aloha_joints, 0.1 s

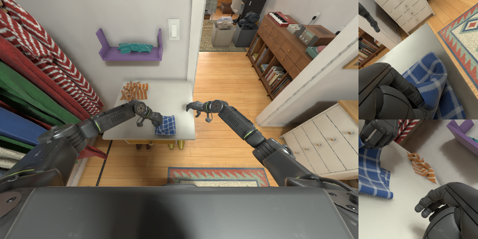R joints 33 26 -46 73 76 -41 -47, 570 -81 907, 14 22 -97, 52 82 26, 57, tips 13 5 104, 17 74 105, 4 74 105, -10 74 102, -23 76 92. L joints 48 37 -75 79 83 -51 -49, 495 137 875, -3 13 -99, -19 97 13, 0, tips 13 -32 105, 18 -42 105, 4 -40 106, -10 -38 102, -24 -40 92. Torso joints 868. Base. Head 0 57. Camera 124 1 1529, 54 0 -84, 0 -100 0
[0.843, 0.650, -1.306, 1.372, 1.443, -0.895, -0.847, 0.00, 0.013, -0.032, 0.105, 0.018, -0.042, 0.105, 0.004, -0.040, 0.106, -0.010, -0.038, 0.102, -0.024, -0.040, 0.092, 0.581, 0.462, -0.797, 1.276, 1.327, -0.716, -0.812, 0.70, 0.013, 0.005, 0.104, 0.017, 0.074, 0.105, 0.004, 0.074, 0.105, -0.010, 0.074, 0.102, -0.023, 0.076, 0.092, 0.868, 0.000, 0.000, 0.000, 0.001, 1.000]

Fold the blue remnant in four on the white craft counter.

[0.840, 0.637, -1.286, 1.323, 1.535, -0.944, -1.055, 0.00, 0.014, -0.047, 0.100, 0.017, -0.034, 0.102, 0.003, -0.036, 0.104, -0.010, -0.038, 0.102, -0.023, -0.041, 0.092, 0.581, 0.462, -0.797, 1.276, 1.327, -0.716, -0.812, 0.70, 0.013, 0.004, 0.104, 0.017, 0.074, 0.105, 0.004, 0.074, 0.105, -0.010, 0.074, 0.102, -0.023, 0.076, 0.092, 0.868, 0.000, 0.000, 0.000, 0.001, 0.999]
